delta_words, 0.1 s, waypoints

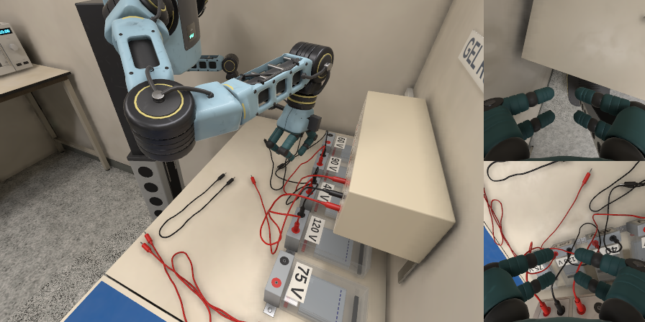R 109 363 464, -10 99 -9, 72 14 69, 24, tips 19 -20 109, 19 20 109, -19 21 109, -19 -20 109. L -21 523 1017, 14 99 -2, -13 0 -99, 24, tips 19 20 109, 19 -20 109, -19 -20 109, -19 20 109. Base. Camera 580, -1 63 78, 100 2 0

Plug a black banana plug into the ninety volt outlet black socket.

R left 28 down 24 away 62 tipnear 1 cw 18 tipright 2t500500500i500502500m500500500r500500500 L right 2 down 1 away 1 open 1t500501501i500500500m500498500r500500500 B500500500
